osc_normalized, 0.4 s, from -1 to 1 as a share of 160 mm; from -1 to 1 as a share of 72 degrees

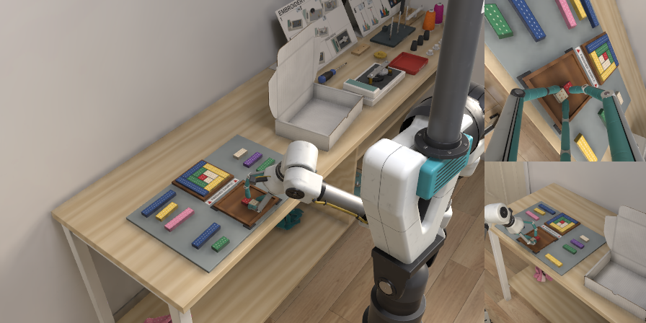R 519 -34 39, 58 7 -81, 51 -81 29, 23, tips 0 -19 199, 13 8 199, -17 11 199. Base. Camera -324 711 1094, 59 -50 -63, -68 -73 -6

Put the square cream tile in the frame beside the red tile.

[0.017, 0.004, -0.020, 0.011, -0.001, 0.000, 0.77, 0.000, 0.000, 0.000, 0.000, 0.000, 0.000, 0.000, 0.000, 0.000, 0.000, 0.000, 0.000]
